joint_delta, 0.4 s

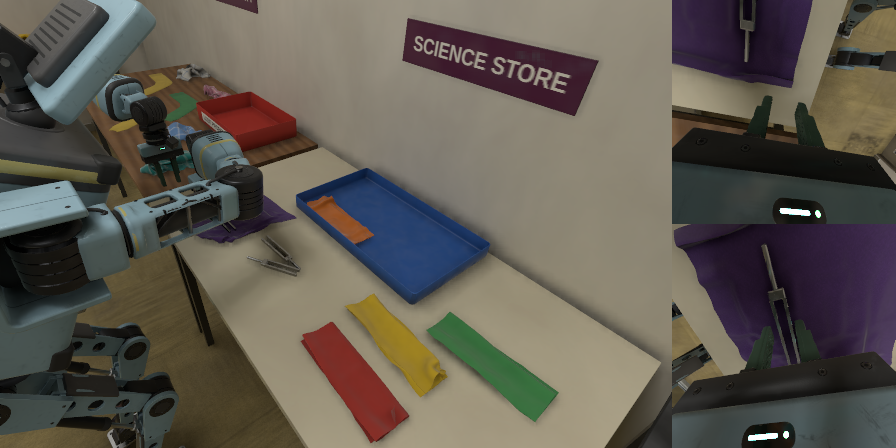R joints 113 -1 -93 83 83 -86 -5, 459 87 43, 1 0 -100, 100 0 1, 30. L joints 136 60 -111 131 95 -72 -25, 388 225 100, -1 -15 -99, -100 7 0, 32. Torso joints 367. Base. Camera 105 -842 714, 53 58 -62, 75 -66 2

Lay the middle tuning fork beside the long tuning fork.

R518544517542517484495503 L499499499500499501500500 T501
